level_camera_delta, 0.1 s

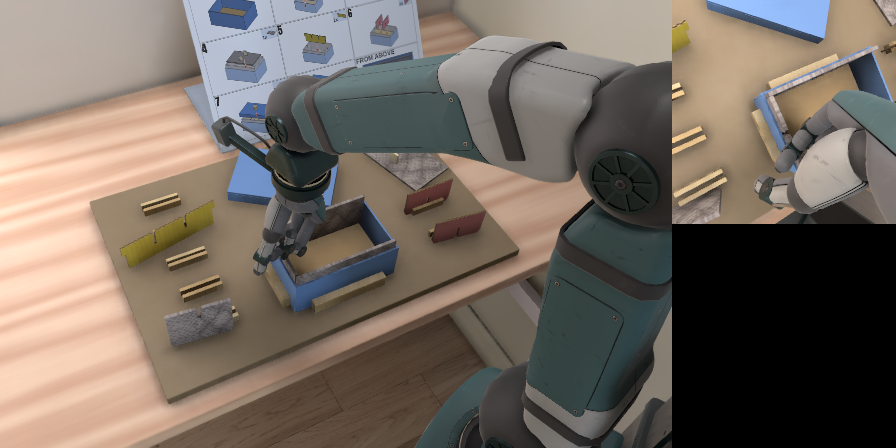R -39 674 500, -38 80 -46, 49 60 63, 0, tips 20 34 124, 19 50 107, 6 43 68. Base. Camera 777, 5 76 65, 100 -6 0

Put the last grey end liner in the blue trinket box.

R480503486500466500500t500500500i500500500m500500501 B500500500
